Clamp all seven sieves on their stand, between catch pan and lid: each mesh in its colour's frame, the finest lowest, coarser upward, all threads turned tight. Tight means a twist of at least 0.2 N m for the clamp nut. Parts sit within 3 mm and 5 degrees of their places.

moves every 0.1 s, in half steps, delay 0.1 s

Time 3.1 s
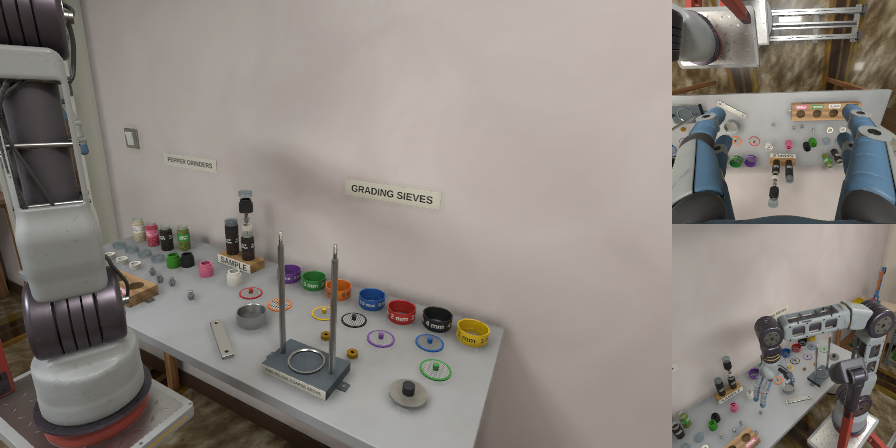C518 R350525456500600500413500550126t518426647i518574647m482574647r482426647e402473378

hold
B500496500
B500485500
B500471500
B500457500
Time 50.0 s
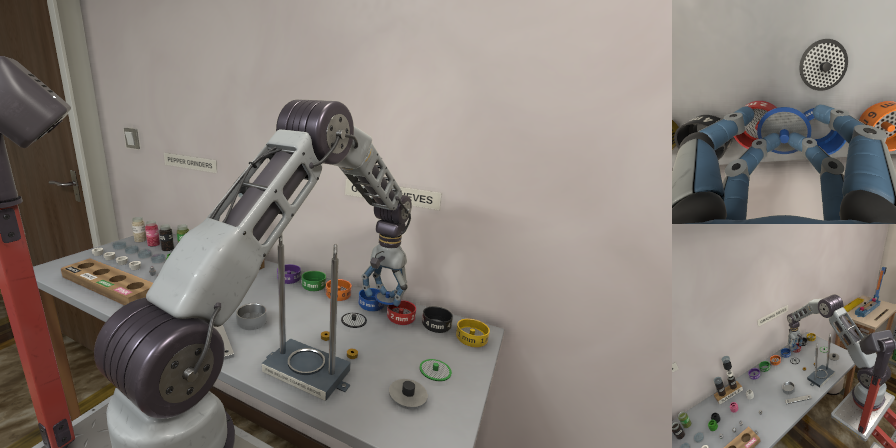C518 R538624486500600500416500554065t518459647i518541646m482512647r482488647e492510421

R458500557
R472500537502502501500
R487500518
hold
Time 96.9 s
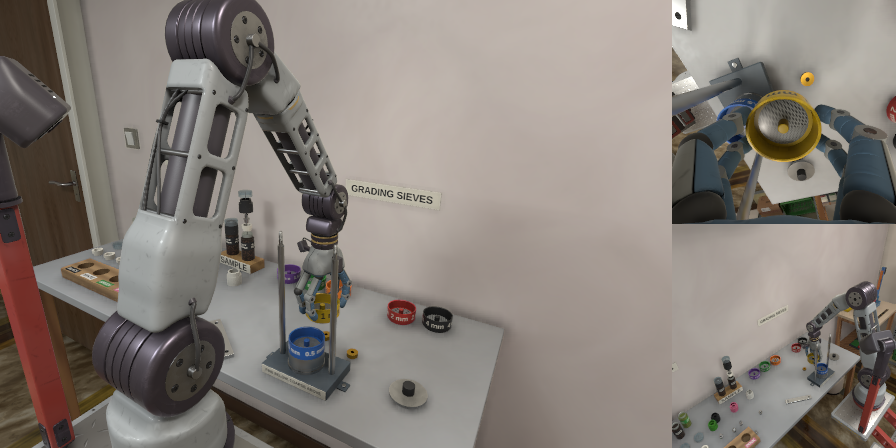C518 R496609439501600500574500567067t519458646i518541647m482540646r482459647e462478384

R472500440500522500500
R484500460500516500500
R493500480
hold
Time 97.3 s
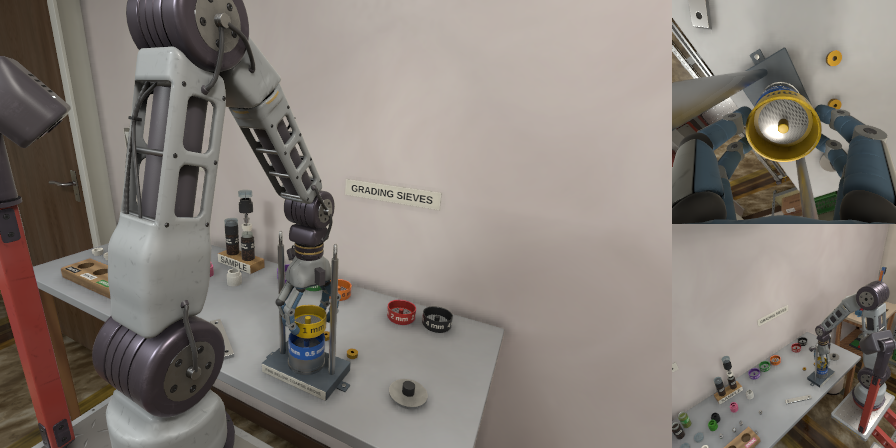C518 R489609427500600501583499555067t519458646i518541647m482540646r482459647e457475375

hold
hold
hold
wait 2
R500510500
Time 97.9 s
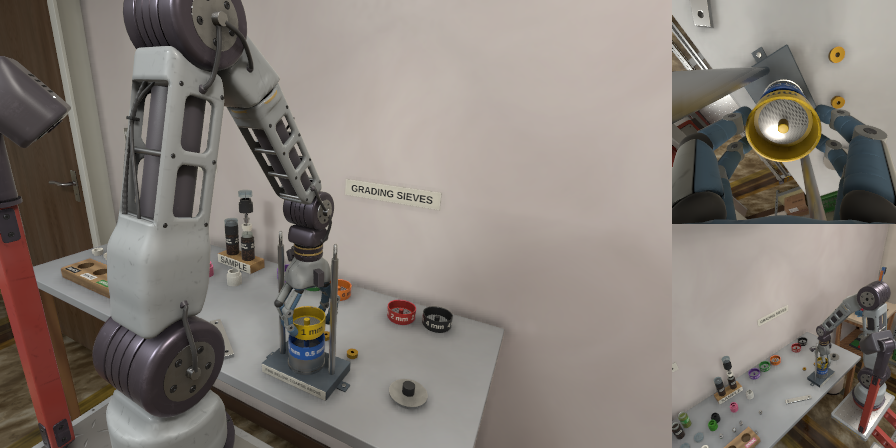C518 R489609426500600500584500555067t519458646i518541647m482540646r482459647e456475374

R498520499
R498524499
R500518500
R500516500
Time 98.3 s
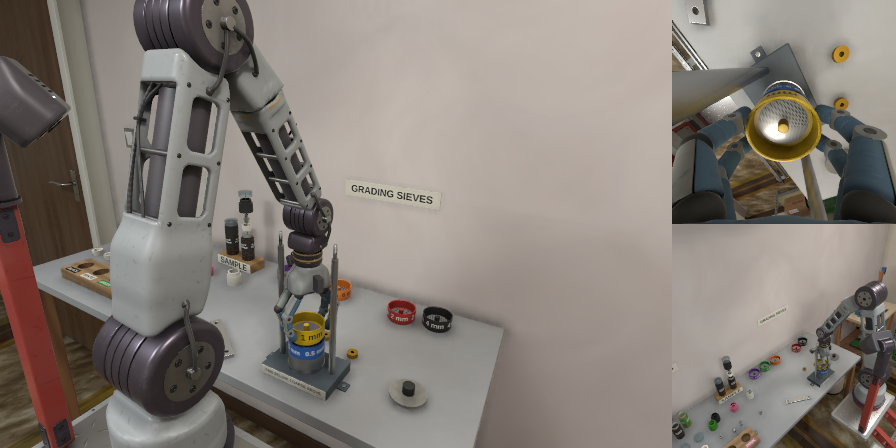C518 R489613426500600500584500555067t519458646i518541647m482540646r482459647e458476377

R500514500
hold
hold
R500502500
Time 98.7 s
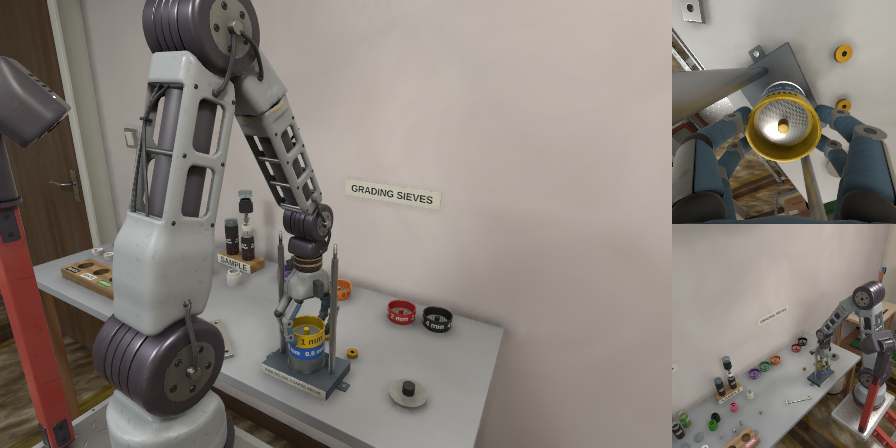C518 R489615426500600500584500555067t519458646i518541646m482540646r482459647e459476379

hold
Rt500507500i500488499m500489499r500511499
Rt500502500i500496500m500496500r500504500
Rt500499500i500501500m500501500r500499500
hold
Ri500501500m500501500
Rt500499500i500501500m500501500r500499500
R500498500t500497500i500503500m500503500r500497500
R500484500t500493500i500506500m500508500r500493500
R502466501t500496500i500505500m500506500r500495500
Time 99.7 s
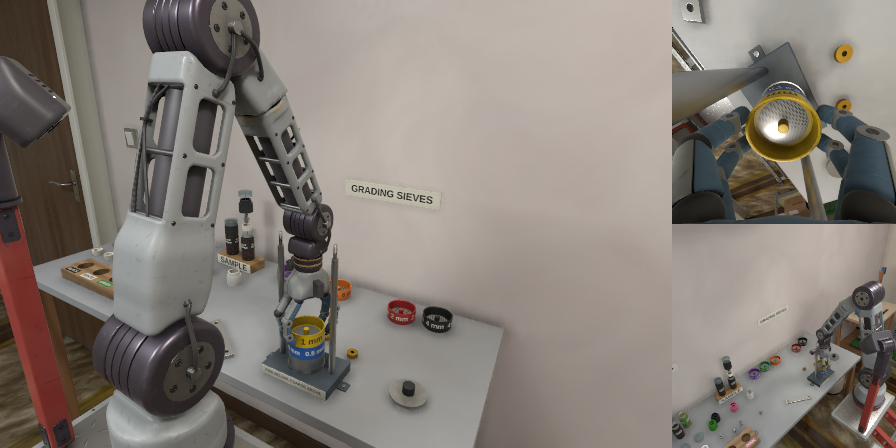C518 R489615426500600500584500555075t519454647i518545646m482544646r482455647e459476379

R503460506500498500500
R505466515500494500500
R513480533500488500500
R523490552500482500500
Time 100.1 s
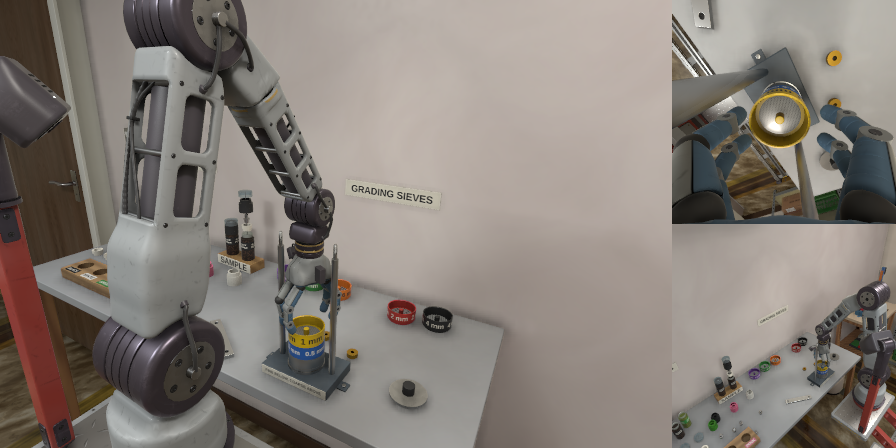C518 R490608428500600500582500557082t519451646i518549646m482548646r482451647e456475374

R536500574500478500500
R543500585500476500500
R538504591500480500500
R524506590500484500500
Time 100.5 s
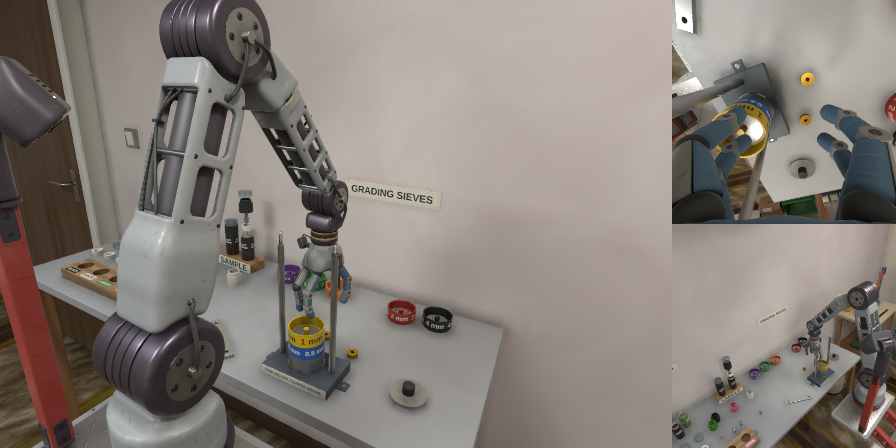C518 R498607444500600500572500570082t519451646i518549646m482549646r482451647e462478384

R505512595500488500500
R486514600500490500500
R468518604501492498500
R460518602503494499500
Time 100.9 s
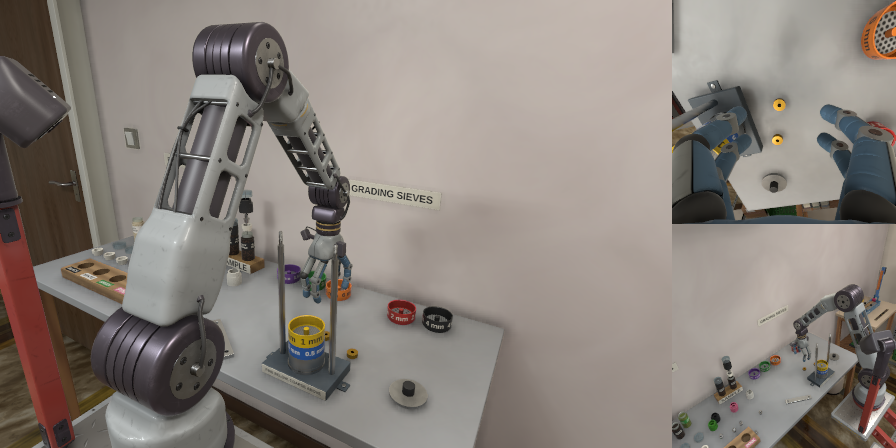C518 R498609464500600499565501576082t519451646i518549646m482549646r482451647e466484399

R457520602502496501500
R458520601502496501500
R455522601500496500500
R456518600500496500500
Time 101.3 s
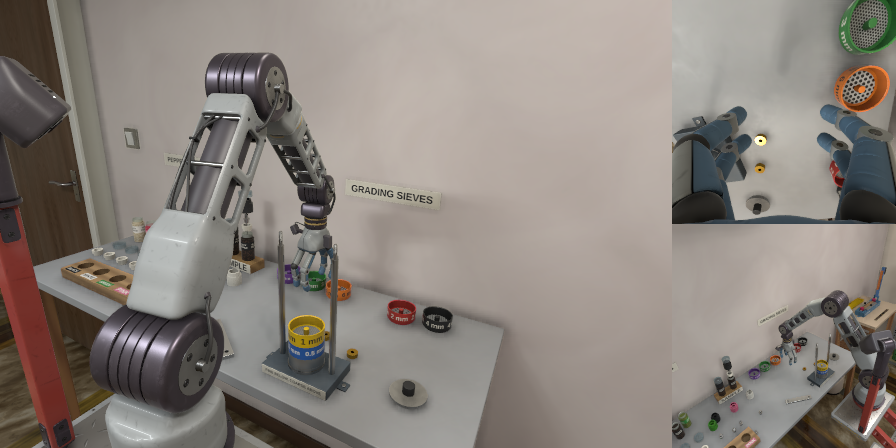C518 R489614486500600499563500578082t519451646i518549646m482549646r482451647e465492414

R455520601502496501500
R455520601503496499500
R455520601503494499500
R456520600502494501500
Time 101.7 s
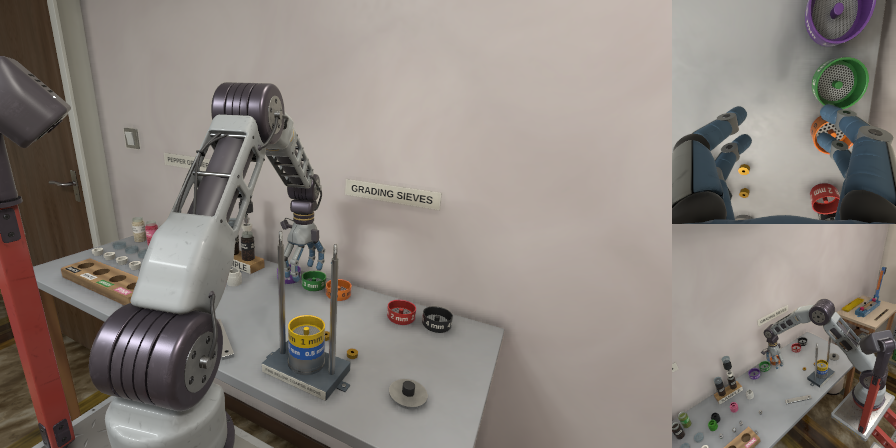C518 R479618508500600499560500580082t519451646i518549646m482549646r482451647e462504428

R456520600502496501500
R456522600500496500500
R459522594500496500500
R464526586502496501500
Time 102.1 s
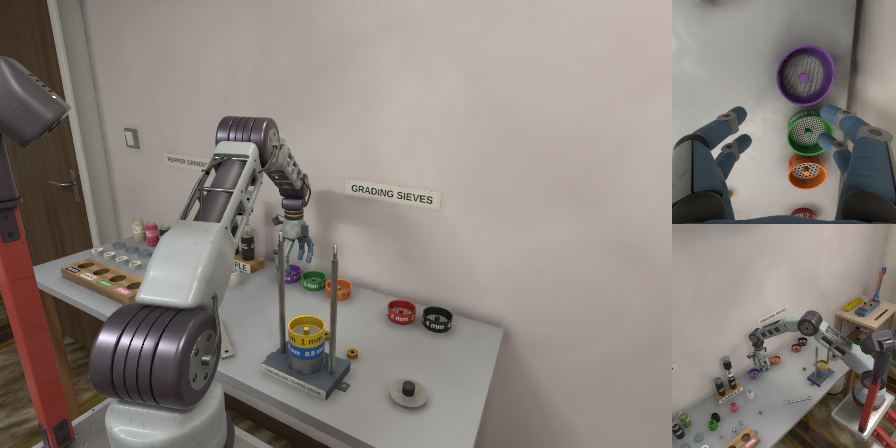C518 R470622529500600499557501582082t519451646i518549646m482549646r482451647e458519442

R474524561
R484522535503498499500
R494512515
R499506506
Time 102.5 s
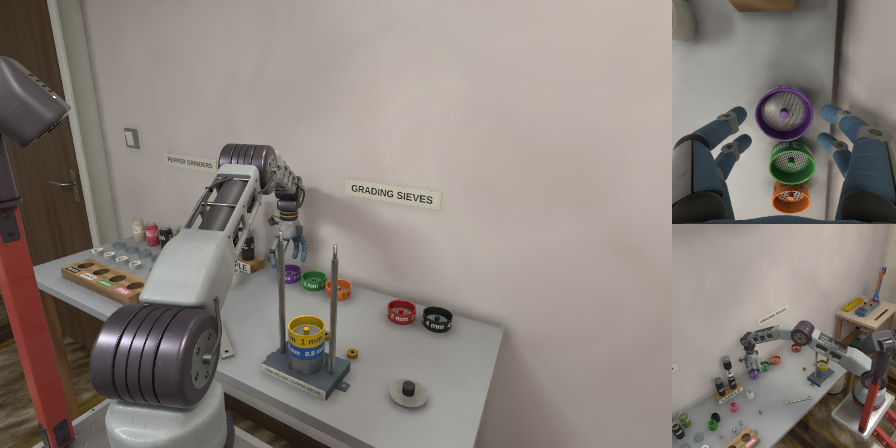C518 R465627540500600500556500583082t519451646i518549646m482549646r482451647e455534451

hold
R500500500
hold
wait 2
R501514498
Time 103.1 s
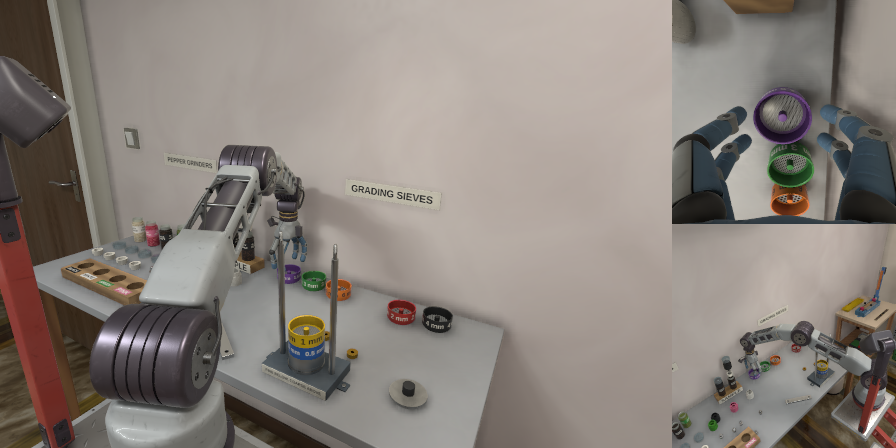C518 R465627540500600500556500583082t519451646i518549646m482549646r482451647e455534451

R504526498
R505532496
R502530497
R501528498
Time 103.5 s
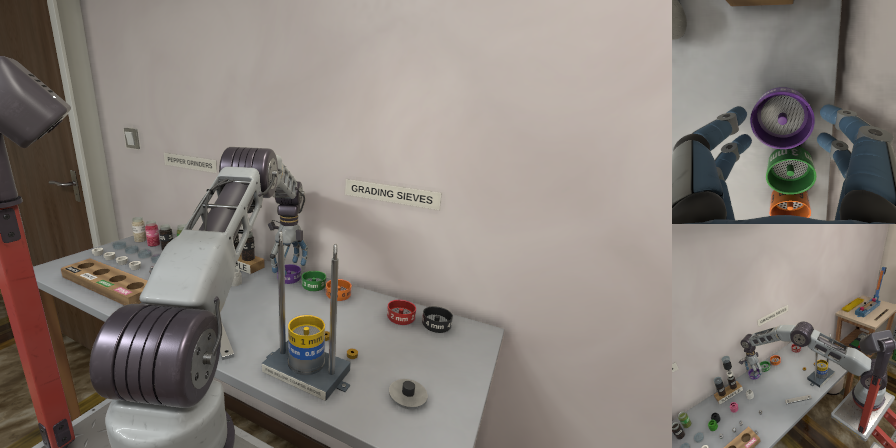C518 R466631540500600500556500583082t519451646i518549646m482549646r482451647e455536452

R500524500
R500514500
hold
hold
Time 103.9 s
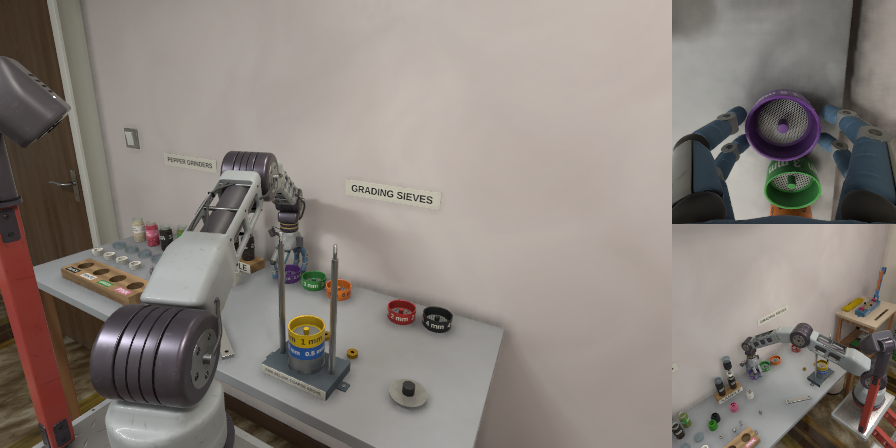C518 R466636540500600500556500583082t519451646i518549646m482549646r482451647e455538453

hold
Rt500503500i500498500m500498500r500502500
Rt500506500i500495500m500495500r500505500
Ri500495500m500495500
Ri500495500m500495500r500505500
Rt500502500i500495500m500495500r500505500
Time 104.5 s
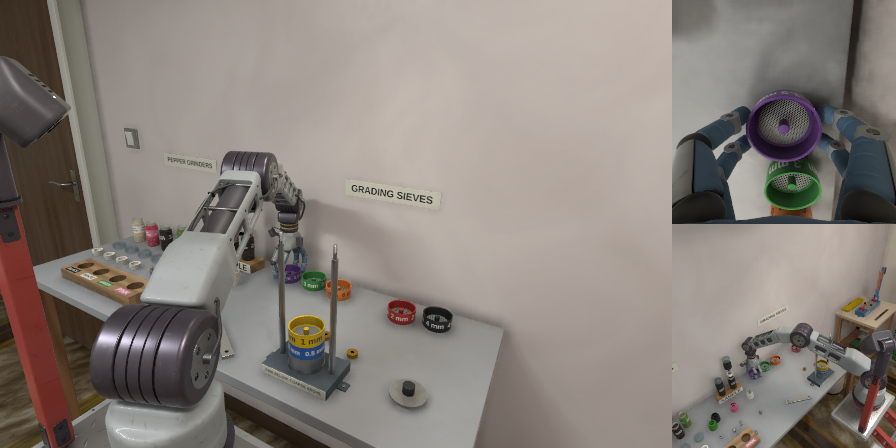C518 R466636540500600500556500583073t519456647i518545646m482544646r482455647e455538453

R500498500t500501500i500498500m500498500r500501500
R500482500t500515498i500479497m500480497r500520497
R500464500t500528494i500461490m500462490r500539490
R501450498t500534491i500453484m500455484r500546484
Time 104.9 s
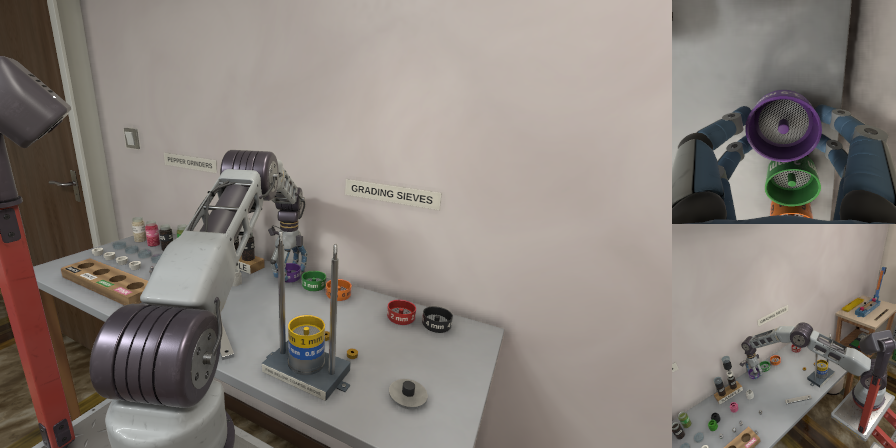C518 R466634540500600500556500583067t519458646i518541646m482540646r482459646e455537453

R505446491t499527495i500462490m500463490r500537490
R513448470t499519497i500471494m500473494r500527494
R522454450500502500500t499513498i500480497m500482497r500518497
R533462427500504500500t500509500i500485499m500487499r500512499
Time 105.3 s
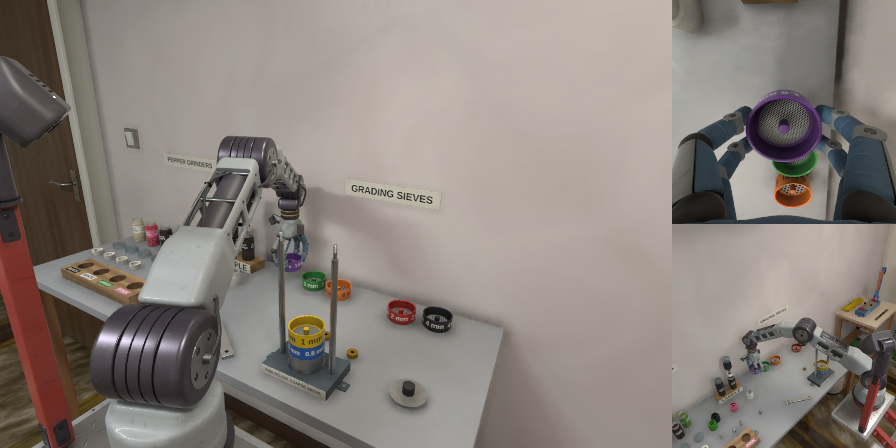C518 R468623535500600500556500583067t519459646i518541646m482540646r482460646e456529449

R540468410497506501500t500507500i500489499m500490499r500509499
R542472399t500506499i500490499m500491499r500509499
R543476398500504500500t499509499i500487499m500488499r500512499
R543476398500506500500t499512499i500483498m500485498r500516498
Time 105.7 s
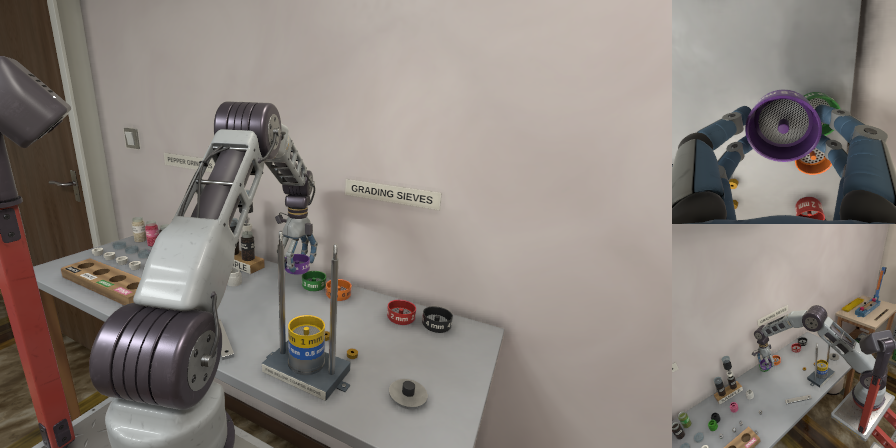C518 R476617516500600500559500581068t519457646i518542646m482540646r482459646e459512437

R544476400m500484498r500517498
R544476400498504499500t500512499r500516498
R544474400498504499500t500511499m500485498r500515498
R544474400498506499500
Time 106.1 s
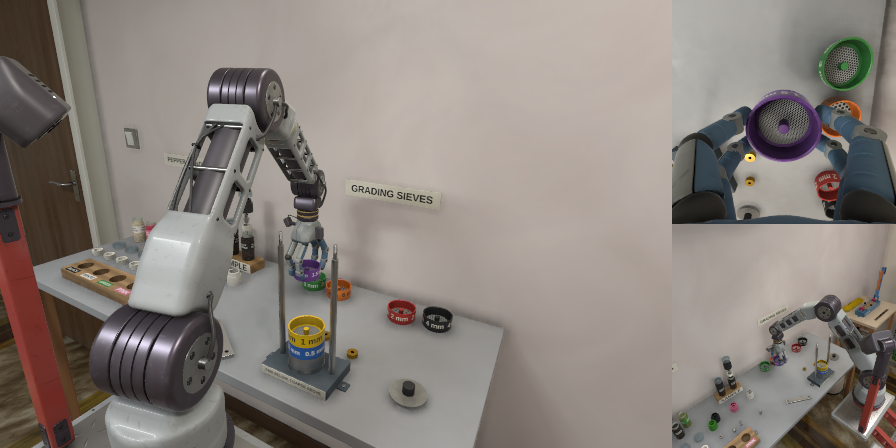C518 R485612495500600501562500579068t519458646i518542646m482540646r482459647e463498422

R544476400t500510499i500485498m500486498r500514498
R545476399499504502500
R544476400499506502500m500487499r500513498
R540476398498506499500
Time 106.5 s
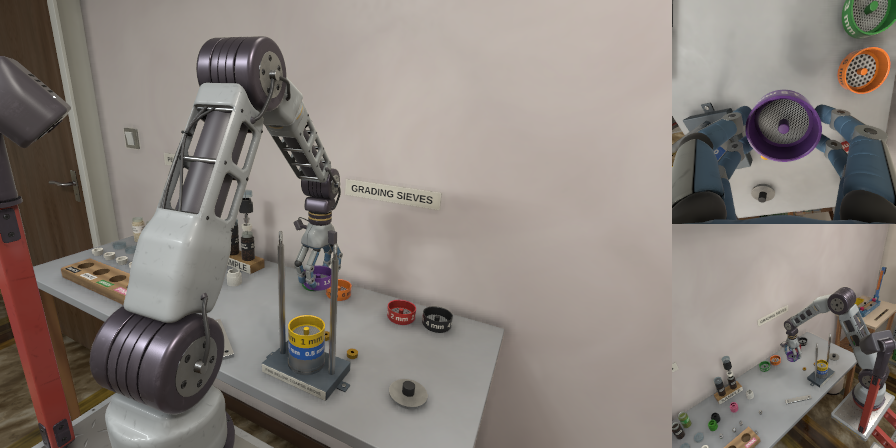C518 R494607473499600501564500577068t519458646i518542646m482540646r482459646e465488406

R534478397498506499500
R521482399498508499500
R503486403498512499500
R480490407498514499500
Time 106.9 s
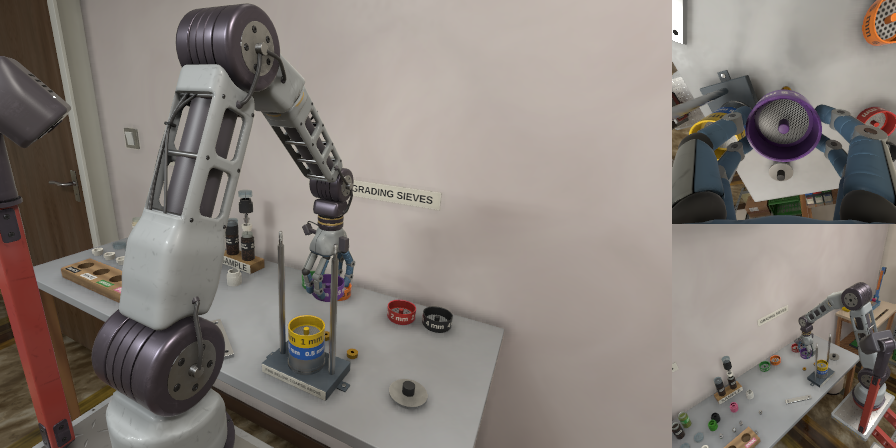C518 R500603452500600500568500573068t519458646i518542646m482540646r482459646e464481391

R463494412500518500500
R458498416499522502500
R462500422497524501500
R472500440498522499500
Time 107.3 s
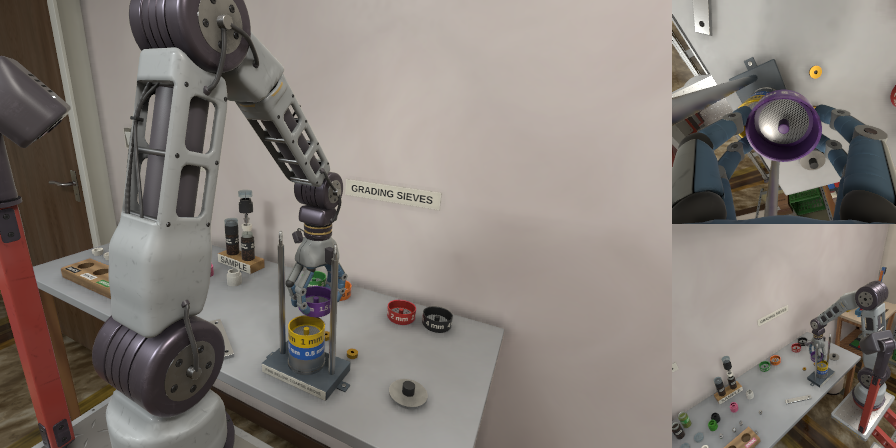C518 R493602433500600500578500562068t519458646i518542646m482540646r482459646e457475376

R482498459500516500500
R491500479
hold
hold
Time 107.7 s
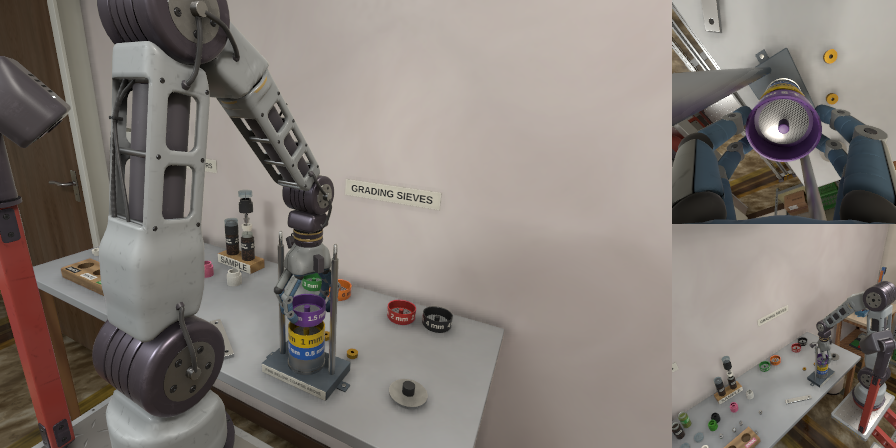C518 R489602426500600500584500555068t519458646i518542646m482540646r482459646e453474368

hold
hold
R500500500500502500500
hold
hold
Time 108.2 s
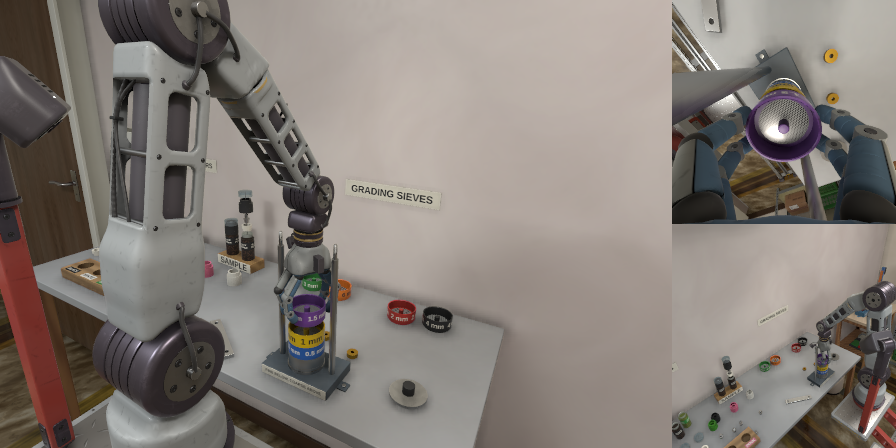C518 R489602426500600500584500554068t519458646i518542646m482540646r482459646e453474369

R500510500
R501520498
R501524498
R500518500
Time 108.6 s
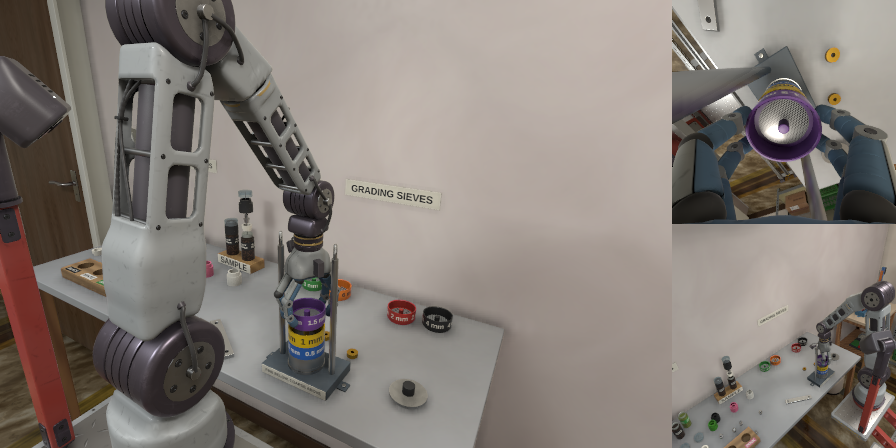C518 R489605425500600500584500554068t519458646i518542646m482540646r482459646e454474370

R500516500
R500514500
R500508500
hold
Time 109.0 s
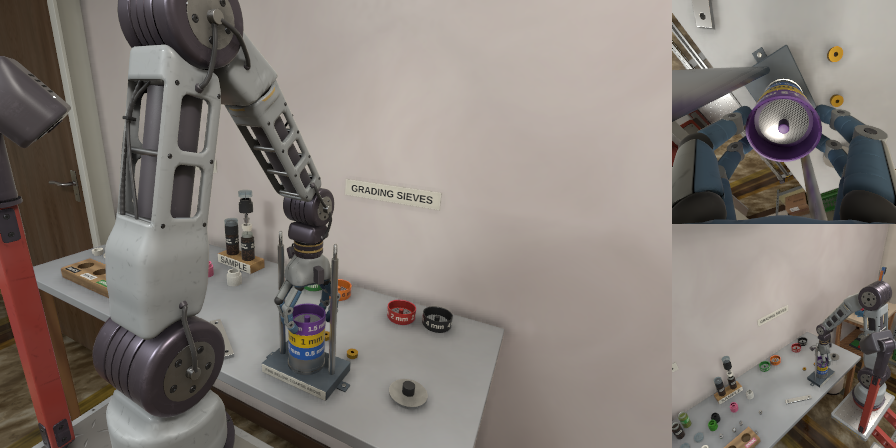C518 R489608426500600500584500554068t519458646i518542646m482540646r482459646e456475373

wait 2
Rt500505500i500493500m500493500r500507500
R500502500t500500499i500499500m500499500r500501500
Rt500499500i500501500m500501500r500499500
hold
R500502500500498500500t500499500i500501500m500501500r500499500
R500498500t500499500i500501500m500501500r500499500
R500482500500500500500t500495500i500505500m500505500r500495500
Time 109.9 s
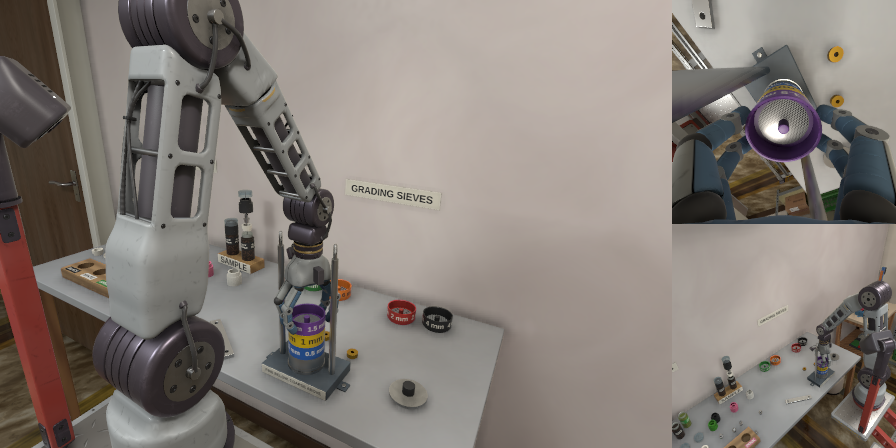C518 R489608426500600500584500555072t519456646i518544646m482542646r482457646e456475373

R500466500t500495500i500506500m500507500r500494500
R501460505500498500500t500497500i500504500
R507466516500494500500m500503500
R515478534500488500500t499500500
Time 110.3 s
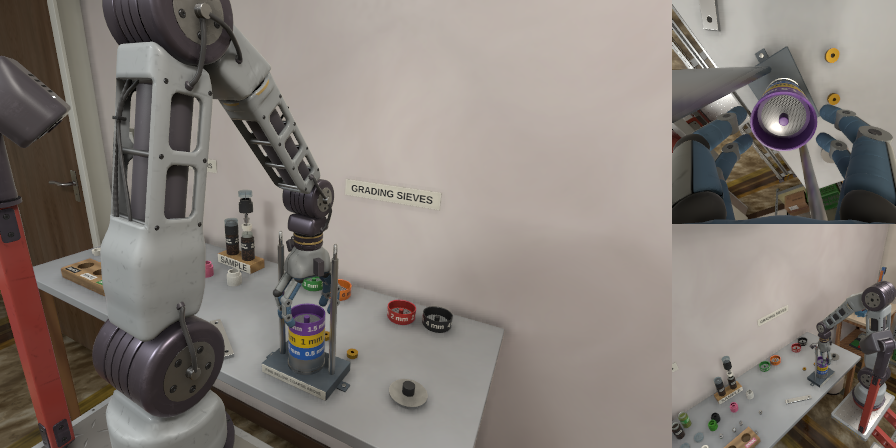C518 R489602426500600500583500555081t519451646i518549647m482548647r482452647e453474369

R523492552500482500500
R536500574500476500500
R547502587500476500500
R558508591500478500500
